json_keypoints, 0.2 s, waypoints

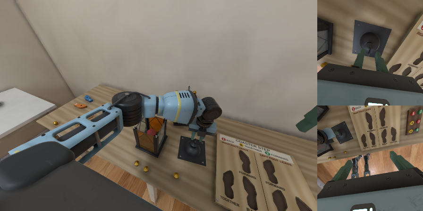R 438 -268 405, 0 0 -100, 0 -100 0, 110. L 536 -28 104, 0 0 -100, 12 -99 0, 30. Base. Head 23 40. Camera 171 33 593, 70 30 -65, 39 -92 0
{"right": {"points": [437.9, -267.9, 524.7, 437.8, -202.8, 404.7, 437.6, -332.8, 404.6]}, "left": {"points": [536.2, -28.8, 224.3, 539.0, -53.2, 104.2, 532.9, -3.2, 104.4]}, "base": [0.0, 0.0, 0.000], "head": [0.400, 0.705]}

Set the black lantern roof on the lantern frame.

{"right": {"points": [437.7, -267.8, 524.8, 437.7, -202.8, 404.8, 437.5, -332.8, 404.8]}, "left": {"points": [535.9, -28.6, 205.7, 539.0, -53.1, 85.6, 532.9, -3.1, 85.8]}}
